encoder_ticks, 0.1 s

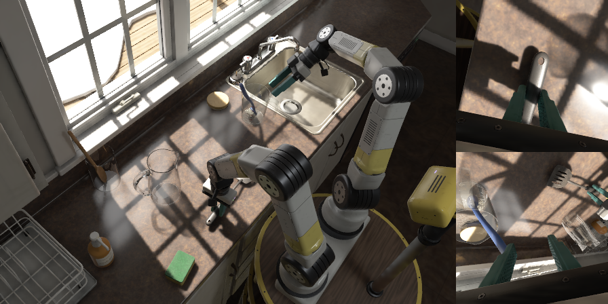R joints 43 4 10 101 37 73 -83, 527 -290 278, 38 56 -73, -65 73 22, 55. L joints -5 14 2 132 -17 36 -63, 440 128 28, 0 0 -100, 99 11 0, 23. Camera 24 726 1294, 34 -51 -79, -78 -62 7
2541,2099,2160,3202,2465,2873,1098,55,1989,2210,2072,3549,1857,2459,1337,23

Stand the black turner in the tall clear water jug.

2541,2099,2160,3202,2465,2873,1098,55,1969,2158,2083,3514,1850,2550,1343,0
